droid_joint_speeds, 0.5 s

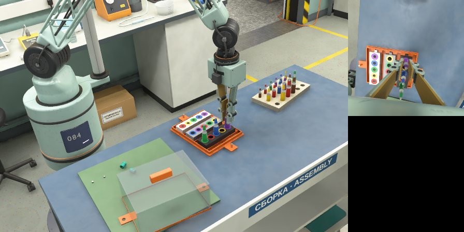R joints -43 38 111 0 31 -53, 554 487 87, 0 0 -100, 99 10 0, 18. Torso joints 146. Base. Camera 1498 -285 930, -72 41 -56, 54 83 -9

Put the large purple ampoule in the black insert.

[0.00, 0.03, 0.00, 0.00, -0.03, 0.00, 0.92, 0.000, 0.000, 0.000, 0.000]
